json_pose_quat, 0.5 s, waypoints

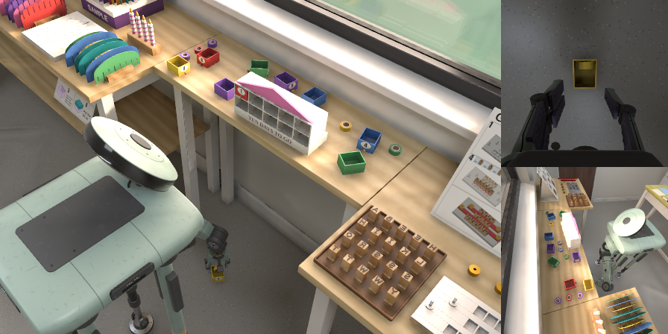R 472 85 110, 8 12 -99, 82 -57 0, 62. Base. Camera -265 -789 1862, 51 48 -71, 70 -71 2
{"arm": {"position": [0.472, 0.085, 0.110], "rotation": [0.034, -0.884, -0.463, -0.061], "gripper": 0.062}, "base": [0.000, 0.000, 0.000]}

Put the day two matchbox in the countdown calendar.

{"arm": {"position": [0.471, 0.085, 0.037], "rotation": [0.029, -0.879, -0.471, -0.062]}}
